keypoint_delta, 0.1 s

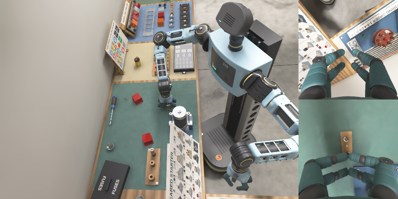R -84 1314 894, 0 100 0, 99 0 -12, 0, tips 19 -8 109, 19 8 109, -19 6 108, -19 -6 108. L 201 1037 299, 2 99 -14, 80 -10 -59, 15, tips 19 16 131, 19 -16 131, -19 -15 131, -19 15 131. Base. Camera 2124, -13 80 59, 99 16 0

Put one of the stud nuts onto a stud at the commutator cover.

R501472498504501500495501502t500502499i500496497m500498499r500503498 L500500500497501503504500497t500501499i500500500m500500500r500500500 B500500500
